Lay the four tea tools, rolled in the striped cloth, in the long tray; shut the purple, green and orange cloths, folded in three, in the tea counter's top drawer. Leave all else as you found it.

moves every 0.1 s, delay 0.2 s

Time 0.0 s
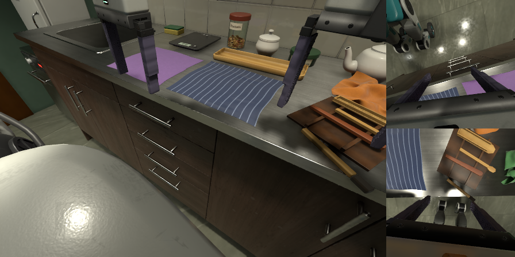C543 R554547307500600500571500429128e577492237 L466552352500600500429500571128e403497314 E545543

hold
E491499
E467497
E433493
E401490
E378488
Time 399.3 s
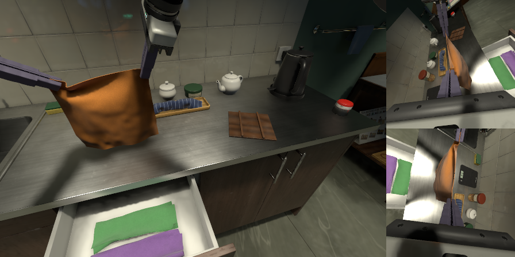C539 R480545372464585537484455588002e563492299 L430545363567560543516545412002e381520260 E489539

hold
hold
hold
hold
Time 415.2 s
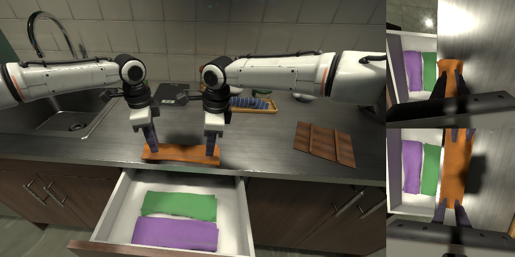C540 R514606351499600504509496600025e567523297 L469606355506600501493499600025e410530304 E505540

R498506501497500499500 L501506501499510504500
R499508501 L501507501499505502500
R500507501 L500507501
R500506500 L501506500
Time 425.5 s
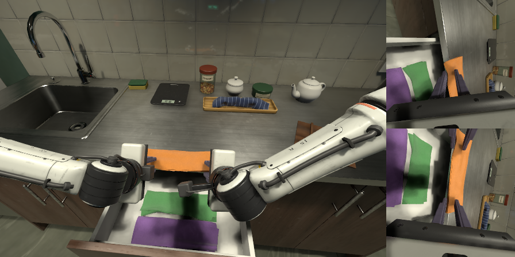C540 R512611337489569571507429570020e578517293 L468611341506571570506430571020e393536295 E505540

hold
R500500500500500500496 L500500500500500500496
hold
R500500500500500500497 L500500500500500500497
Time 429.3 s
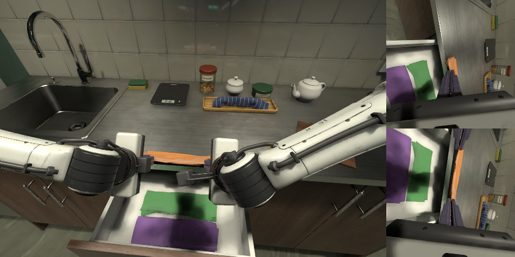C540 R511601334488574567507434574003e581508289 L468602338507575566507434574003e391530292 E505540

R499491490494501500500 L499491491494499501500
R500494491494501500500 L500494491494500501500
R500501492494501499500 L499501491494500501500
R500509492494502497500 L499508492494500501500
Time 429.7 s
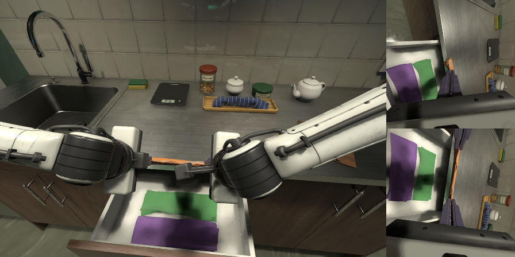C540 R511598330489579561508440579003e582504287 L467598334506580560507440579003e391525292 E505540

R500516495495503496500 L500516496495500500500
R500520499496503496500e483506509 L500521499497500500500
R501522503498503496500e483509509 L500523502
R501523504501502497500e485513509 L501523504
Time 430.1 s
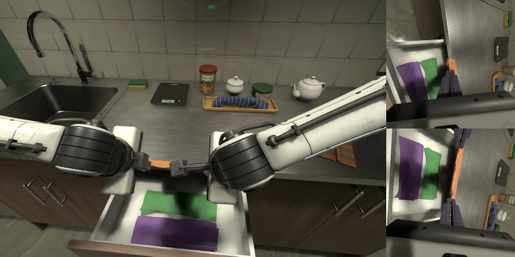C540 R511602327494584555508446584003e577505289 L467603331505584554507446584003e391527292 E505540

R501524504502501497500 L501523505501500500500
R501523506501501497500 L500522505502500500500
R501522507501502498500 L500522506502500500500
R501521507501502498500 L501521507
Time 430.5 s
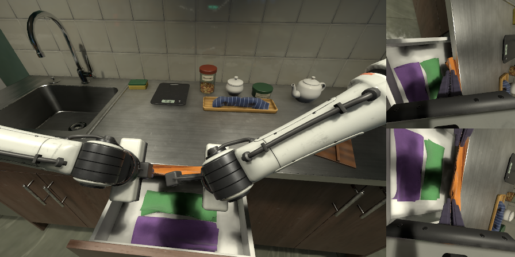C540 R511613329499583555507445583003e571512293 L468613333505584554508446584003e393533295 E505540

R501519508501501498500 L500519508501500500500
R501516508501501498500 L500516508e503507503
R501512507501501498500 L500513507501500500500e504505503
R501509506e493505502 L500510505501500500500e503505502
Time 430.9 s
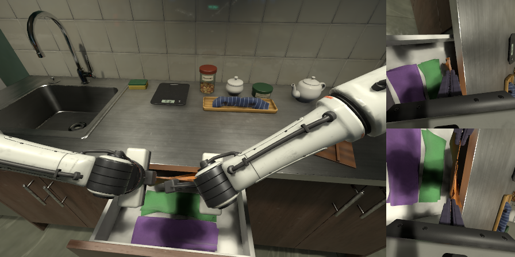C540 R512621332503583556508444582003e567518296 L468622336505583556508444583003e395538296 E505540

R501506503500501499500 L500506503e501502501
R501503502 L500503503e502501501
hold
hold
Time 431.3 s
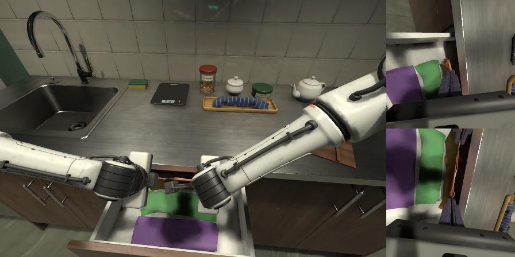C540 R512625334505582557508443582003e565520296 L468626338505582557508443582003e396540297 E505540

R500500500
hold
hold
hold
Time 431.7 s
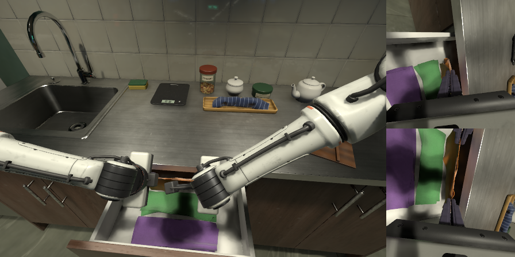C540 R512625334505582557508443582003e565520296 L468626338506582557508443582003e396540297 E505540

hold
hold
hold
hold
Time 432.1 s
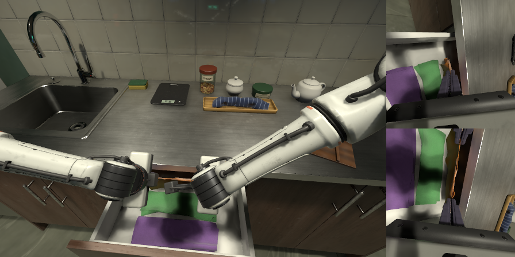C540 R512626334505582557508443582003e565520296 L468626338506582557508443582003e396540297 E505540

hold
hold
hold
hold
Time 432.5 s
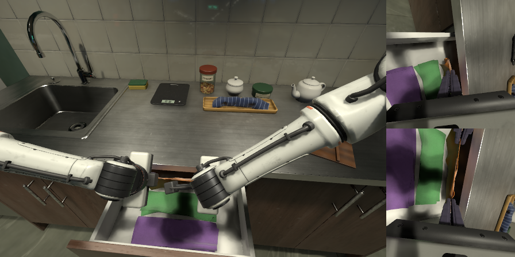C540 R512626334505582557508443582003e565520296 L468626338505582557508443582003e396540297 E505540

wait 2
R500501500 L500500499
R500502499 L500501498
R500504498 L499502496
R500506496 L499503495
R500508494499500500500 L499504493499500500500
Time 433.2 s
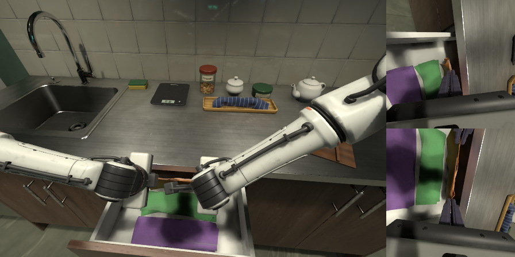C540 R512626334505582557508443582003e564521297 L468626337505582556508443582003e396540297 E505540

R500509493498500500500 L499505491498500500500
R499508491497500500500 L498505489497500501500
R499507490496500500500 L498506489496500501500
R499507489496500500500 L499507489496500501500
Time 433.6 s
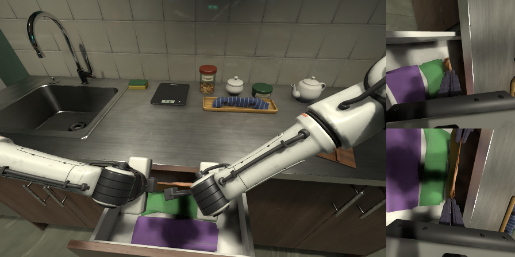C540 R511630331505584555508445583003e564523297 L468628334505584554508445583003e395541296 E505540

R500508489496500500500 L499508489496500500500
R500508489495500500500 L499509489495500500500
R499508489495500500500 L499509490495500501500
R499509489495500501500 L499510490495499501500
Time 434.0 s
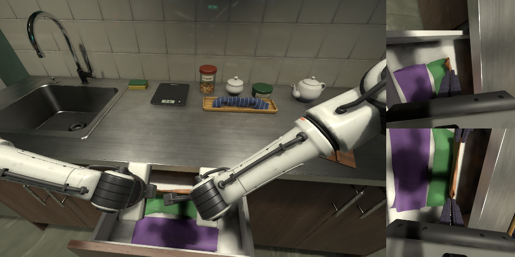C540 R511633326505587549508451587003e564525297 L467632329505587549508451587003e395542296 E505540

R499509490495500501500 L499510491495499501500
R500509491495500500500 L499510492495500500500
R500509492495500500500 L499511492496500500500
R499509493496500500500 L499511493496500500500
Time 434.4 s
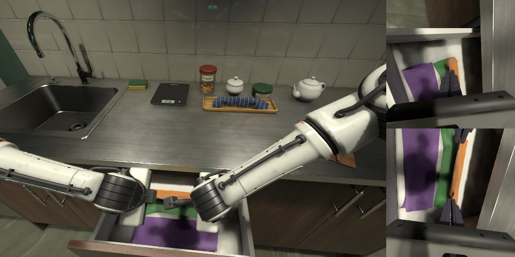C540 R511637322504590542508457590003e565527298 L467636325504591542508458590003e396543296 E505540

R500508493496501500500e496501500 L499510494496500501500
R500507494497500500500e498501500 L499509495497500501500e503499502
R500505496498500500500 L499507496497500500500
R500503497498500500500 L500504498
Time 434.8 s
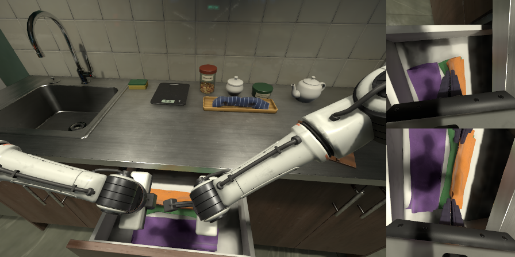C540 R510641319503593537508463592003e565529298 L467641322504593537508463592003e397545297 E505540

R500503498 L500503498
hold
hold
hold
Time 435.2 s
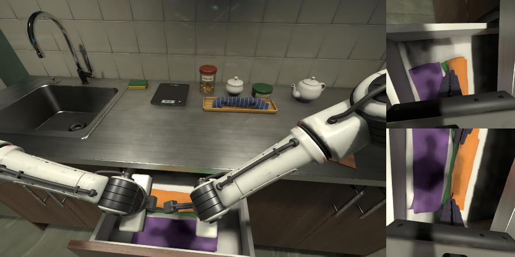C540 R510642318503593536508464593003e565530298 L467642321504593536508464593003e397545297 E505540

R500500500500500500523 L499500500500500500523
R500500499
L500500499
hold
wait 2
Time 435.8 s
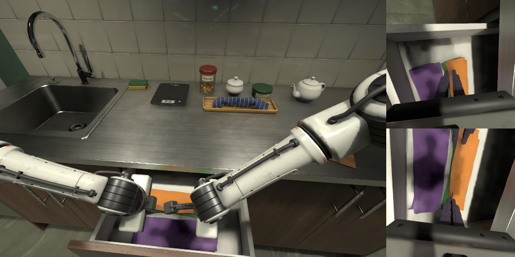C540 R510642318503593536508464593018e565530298 L466642321504593536508464593026e397545297 E505540

R500500499
R500500498 L500501499
R500500498 L500501497
R499500497 L499500496
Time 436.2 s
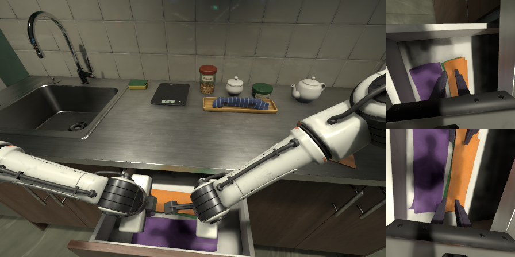C540 R510642318503593536508464593026e565530298 L467642321504593536508464593026e397545297 E505540

R499500496 L499500496499500500500
R499499496499500500500 L500499496
R500497496498500500500 L500496497498500500500
R500493497 L500493497498500501500
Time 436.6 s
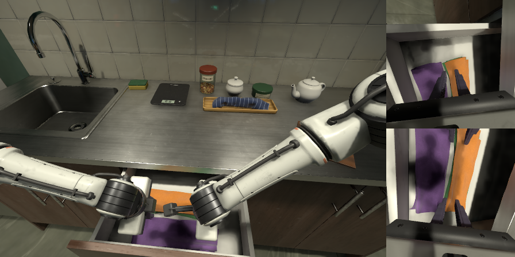C540 R510642316503593536508464593026e565530298 L466642319504594535508465593026e397545297 E505540

R500488499498500500500 L500488499498500501500
R501483500 L500483500498500500500
R502479501498500501500 L500480501498500499500
R503477500497500502500 L500477501498500499500
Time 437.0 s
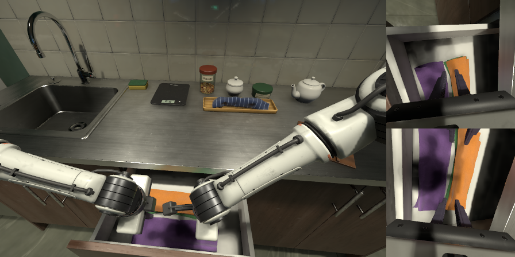C540 R510638315503594533508467594026e566526297 L466638318503595532509468594026e396542296 E505540

R503474501497500503500e516480493 L500474501497501498500
R505471501497499504500e520478491 L500470501496501497500
R505469501497498505500 L500469500496502496500
R506469501497498505500 L500469500496502496500
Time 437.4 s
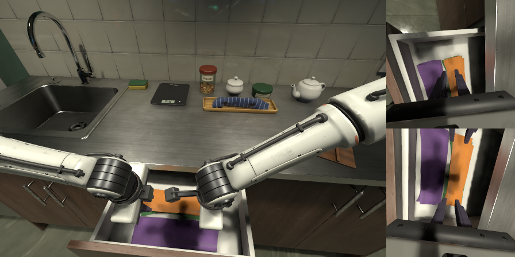C540 R511627315500596529509471595026e574517294 L466627319506596529509471595026e391535293 E505540

R505475501497499504500 L500475500497501496500
R503483501 L500483500498500497500
R501490500499500501500 L500491500
L500496501499500500500
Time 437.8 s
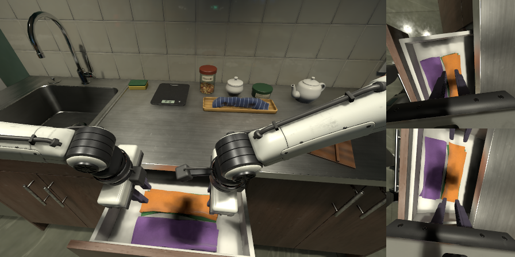C540 R514615316492596525509475596026e583512290 L466615319512596524509475596026e386531289 E505540

hold
hold
hold
R501499501500500501540 L498500498500500498496
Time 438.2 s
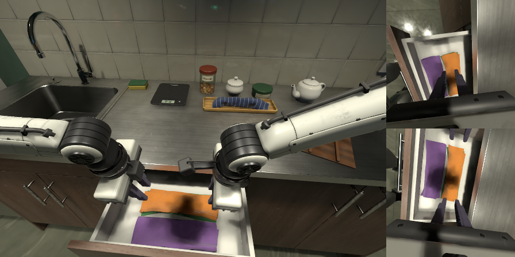C540 R514613316492597525509476597026e584512290 L466613319513597522509476597026e386530289 E505540

R503498501500500501540 L497500495499501497500
R506495500500500501540 L495499491498501494500
R508493500500499501540 L493498486496502491496
R511490501500499502522 L490498481495502488500
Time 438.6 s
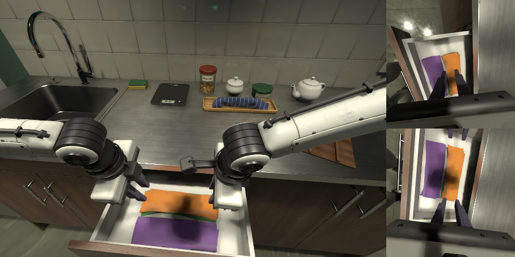C540 R515613316491596525509476597047e587511288 L465613317516596521509477597022e382531284 E505540

R513488501500500502500 L488498478494503485496
R514487500500500502500 L487497476493503484500
R515487501501499502500e519495486 L486497475493503484496
R516487501501499503500e520495484 L486498475494503484500
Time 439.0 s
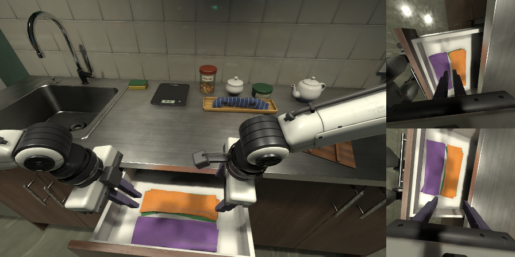C540 R520608316488596525509476597080e595510284 L461612309535593513508483598014e369536265 E505540

R516487501 L485499473494503485497
R518486501500500502500 L483501470496502486500
R520485501500499503500 L482504467497501487497
R520484500500499503500 L482505465498502488500e499507444
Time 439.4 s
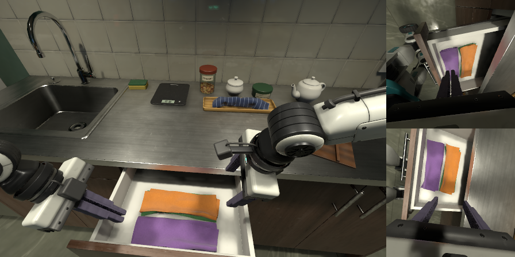C540 R527602317484595526509475596080e604508276 L454611298556583503509490599004e362540241 E505540

R519484500500499503500 L482506466499502488500
R517486501500499503500 L485509473500501490500
R516488501 L489515479501501493500
R514491501500500501500 L494522489503501497500
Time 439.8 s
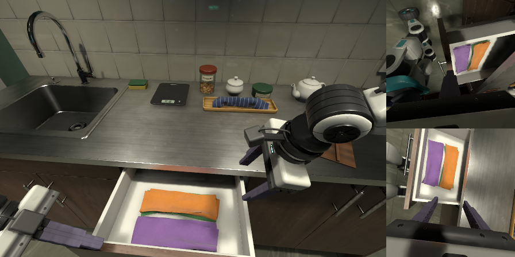C540 R535595317479594526509476597080e615509267 L446613283571570501508490599000e363542219 E505540

R511492500 L497527496506501500500
R509493500500500501500 L499527500507501502500e498496509
R508494500 L500523502506500502500e497494512
R507496501 L500516504505499503500e498495511
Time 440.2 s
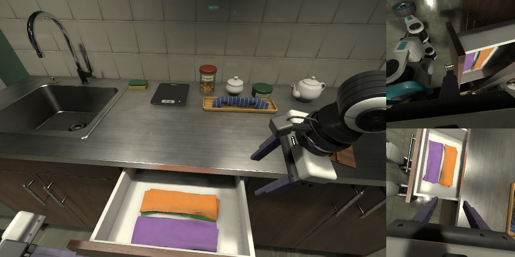C540 R541591317477594526509476597080e620511261 L444623279574567505509484598000e363541218 E505540

R506497501 L500510505504499503500e498495509
R504497500 L500504504503500502500e499496507
L500501503e499497504
L500501502501499501500
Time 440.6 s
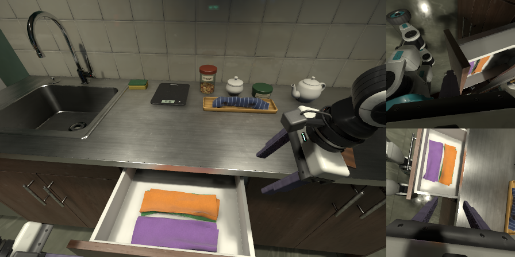C540 R544589317476594526509476597080e622511259 L444630280572569510509477597000e362539223 E505540

hold
hold
hold
L500500501
